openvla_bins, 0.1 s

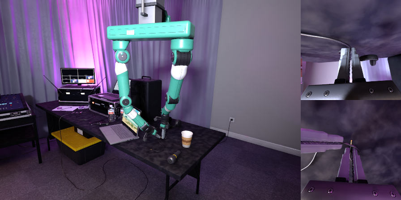R 111 317 1512, -4 92 38, 50 -31 81, 6. L 70 311 1493, 48 48 73, -77 -16 62, 4. Base. Camera 688, 1 -97 -24

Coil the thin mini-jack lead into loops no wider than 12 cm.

128 128 128 129 91 112 1 128 128 128 128 128 128 0 128 128 128
